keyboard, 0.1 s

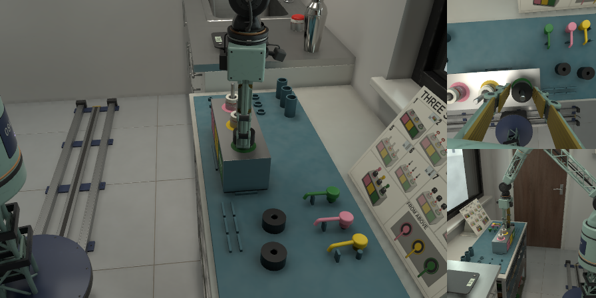R 53 554 854, 0 100 0, -8 0 -100, 65. Base. Camera 716, 0 58 81, 100 0 0

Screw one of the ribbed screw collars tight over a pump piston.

> q9
